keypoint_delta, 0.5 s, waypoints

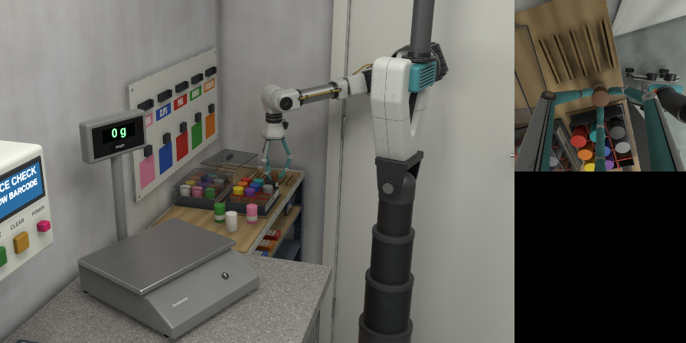R 60 814 2164, 0 100 0, 46 0 -89, 33, tips 0 -22 200, 21 12 200, -20 12 199. Base. Camera 878, 0 35 94, 100 0 0

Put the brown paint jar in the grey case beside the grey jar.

R491429463509500484492500516t500514495i481489493m517490494 B500500500
